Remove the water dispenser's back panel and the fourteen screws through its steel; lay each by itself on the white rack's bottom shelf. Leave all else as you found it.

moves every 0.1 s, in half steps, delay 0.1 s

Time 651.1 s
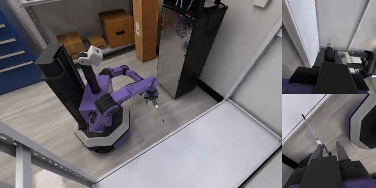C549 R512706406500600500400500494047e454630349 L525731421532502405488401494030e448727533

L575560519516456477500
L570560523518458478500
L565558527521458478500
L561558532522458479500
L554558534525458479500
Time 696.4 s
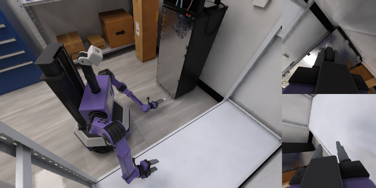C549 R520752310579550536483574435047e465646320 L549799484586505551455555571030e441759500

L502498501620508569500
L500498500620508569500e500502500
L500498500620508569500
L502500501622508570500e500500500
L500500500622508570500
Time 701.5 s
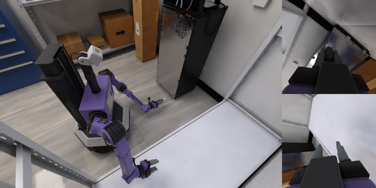C549 R520752310579550536483574435047e465646320 L550799484586505551454552572030e441759500

L502498501
L498498499460498476500
L498498499502502501500
L498500499528502515500e496502499
L498500499561504534500
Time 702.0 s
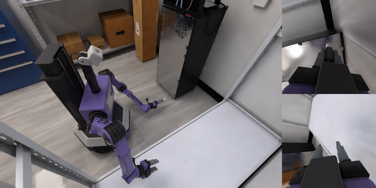C549 R520752310579550536483574435047e465646320 L549799484586505551474590534030e441759500

L498500499587506550500
L500500500606506562500e499500502
L500498500614508567500
L500500500620508569500e498500499
L502500501620508569500
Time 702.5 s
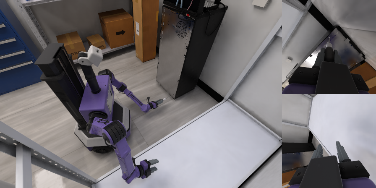C549 R520752310579550536483574435047e465646320 L549799484586505551453547575030e441759500

L500500500620508569500e500500500
L500500500620508569500
L500498500621508572500e502500501
L500498500622508570500
L500500500622508570500e501500498
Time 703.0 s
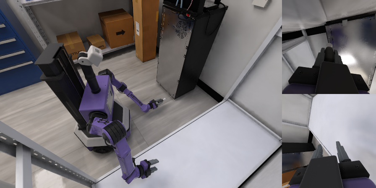C549 R520752310579550536483574435047e465646320 L549799484586505551457454578030e441759501

L500500500620508569500
L500500500620508569500
L500498500619508571500e504500501
L500498500620508569500
L500498500620508569500e501500498
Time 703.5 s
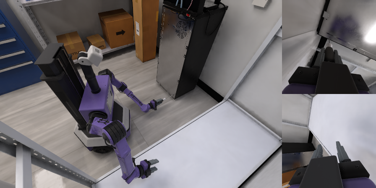C549 R520752310579550536483574435047e465646320 L549799484586505551498401514030e442758501

L502500501620508569500
L502500501622506570500e501500498
L501500498621506572500
L501498498621506572500
L500498500619508571500e502498501
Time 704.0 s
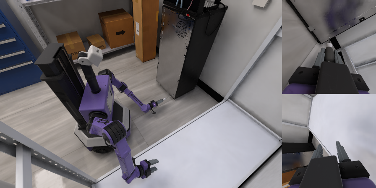C549 R520752310579550536483574435047e465646320 L549799484586505551541432439030e442758501

L500498500620508569500
L500500500620508569500
L502500501617508567500e502500501
L503498502595506556500
L506498505570504540500
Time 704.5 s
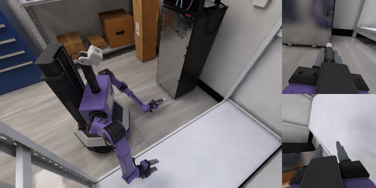C549 R520752310579550536483574435047e465646320 L549799484586505552550520416030e443758501

L506498502540502524500
hold
hold
L503500502
hold
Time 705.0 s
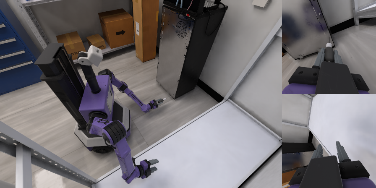C549 R520752310579550536483574435047e465646320 L550799484586505552541554426030e443758501

hold
L505498504460498476500
L506498505421496453500e498502499
L506498505389494435500e498502499
L506498505375494427500e497502498
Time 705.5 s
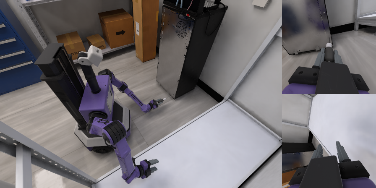C549 R520752310579550536483574435047e465646320 L550799484586505552548530418030e443758501

L506498505370492424500e498500499
L506500505368492423500e498500499
L506500505367492421500e500502500
L506500505367492421500
L506498505367492421500e500500500
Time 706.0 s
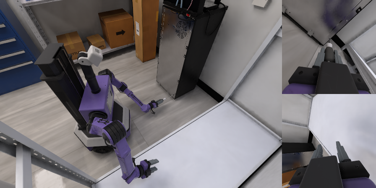C549 R520752310579550536483574435047e465646320 L549799484586505552542435436030e442758501

L506498505367494424500e498500499
L506498505368494423500e497500500
L506498505368494423500e498500499
L508498503367492421500e501500498
L508498503367492421500
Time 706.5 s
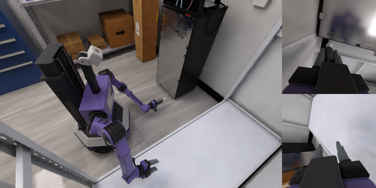C549 R520752310579550536483574435047e465646320 L549799484586505551496401516030e442759500

L508498503367492421500e500500500
L506498505367494421500
L506498505368494423500e497500500
L506498505368494423500e498500499
L506498505368494423500e500500497
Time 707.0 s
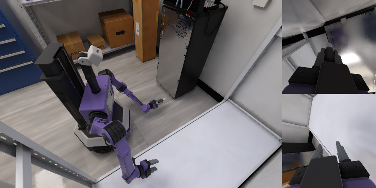C549 R520752310579550536483574435047e465646320 L549799484586505551454463581030e441759500

L506498505367492421500e501500498
L506498505367492421500e501500498
L506498505367492421500e503500500
L506498505367494421500
L506498505375494427500e500500500
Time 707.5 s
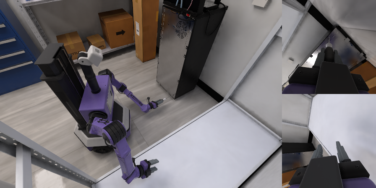C549 R520752310579550536483574435047e465646320 L549799484586505551457561567030e441759499

L502498501415496451500
L498498499462498478500
L498498499502500501500
L498498499528502515500
L500498500559504535500
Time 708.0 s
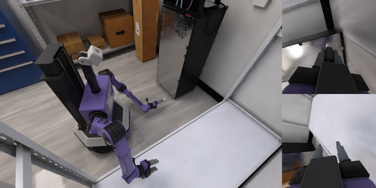C549 R520752310579550536483574435047e465646320 L549799484586505551473589536030e440760499

L500500500587506550500e499500502
L500500500606508562500
L500500500617508567500
L500500500620508569500e499500502
L502498501620508569500
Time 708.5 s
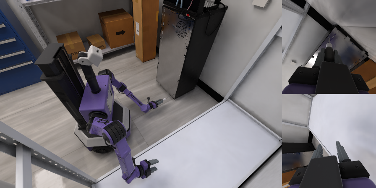C549 R520752310579550536483574435047e465646320 L549799484586505551451538579030e441759500

L500498500619508571500
L500498500619508571500e499500502
L500500500620508569500
L500500500622508570500
L500500500622508570500e501500498
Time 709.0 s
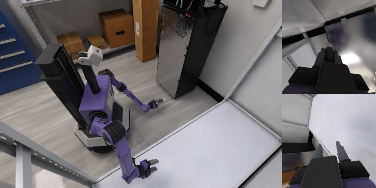C549 R520752310579550536483574435047e465646320 L549799484586506551460446574030e441759500

L500500500622508570500
L500500500620508569500
L500500500620508569500e502500501
L500498500619508571500
L500498500619508571500e500500500
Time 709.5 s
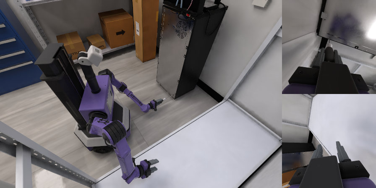C549 R520752310579550536483574435047e465646320 L549799484586505551502400506030e441759500

L500498500619508571500
L500500500622508570500e501500498
L500500500622508570500
L500500500622508570500
L502498501620508569500e503500500
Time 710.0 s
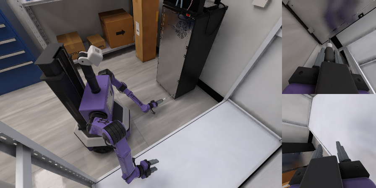C549 R520752310579550536483574435047e465646320 L549799484586505551541432439030e442759501

L502498501620508569500
L501498498620506569500
L503498500616506569500e503500500
L504500501595506556500
L506500505570504540500
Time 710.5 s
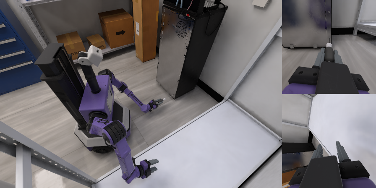C549 R520752310579550536483574435047e465646320 L549799484586505552548529417030e442758501

L506500505541504522500
L505498504519502511500
hold
hold
hold
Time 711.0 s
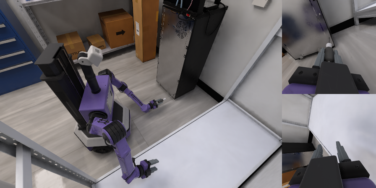C549 R520752310579550536483574435047e465646320 L549799484586505551541554427030e443758501

hold
L505500504468498479500
L506500505435496460500e501500496
L506500505408494446500e498502496
L506498505397494441500e497502498
L506498505394494438500e498500499
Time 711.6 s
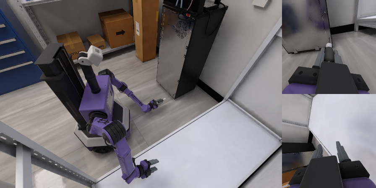C549 R520752310579550536483574435047e465646320 L549799484586505552549528417030e443758501

L506498505392494437500
L506498505391494436500
L506498505397494438500e500500500
L506498505424496455500
hold
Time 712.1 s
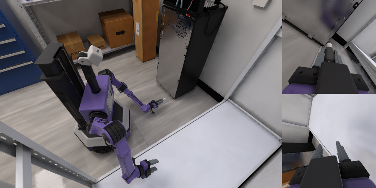C549 R520752310579550536483574435047e465646320 L549799484585505552546448428030e442758500

hold
hold
hold
hold
L499498502
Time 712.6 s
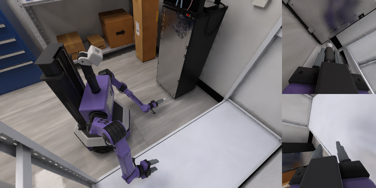C549 R520752310579550536483574435047e465646320 L549799484585505552541431440030e442759500

L491498496
L472500485
L456500476506500502500
L461500479539502521500e477508501
L478498486577504543500e486506499
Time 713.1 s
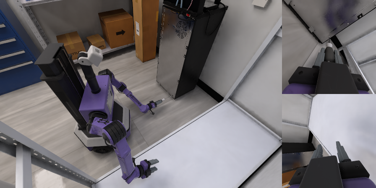C549 R520752310579550536483574435047e465646320 L545799482586506551541432439030e440759501

L494500495608506563500e494504498
L500500500616506569500e500500497
L502500501589506551500
hold
hold
